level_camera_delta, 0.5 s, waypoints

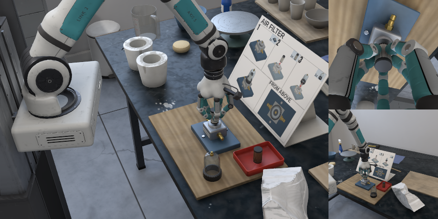R 89 909 1185, 0 100 0, -98 0 22, 21, tips 0 -19 146, 18 -6 146, 11 15 146, -11 15 146, -18 -6 146. Camera 1825, -5 59 80, 100 8 0

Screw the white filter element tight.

R500498500500619500485t500512494i483505491m490486491r510486490l516505491
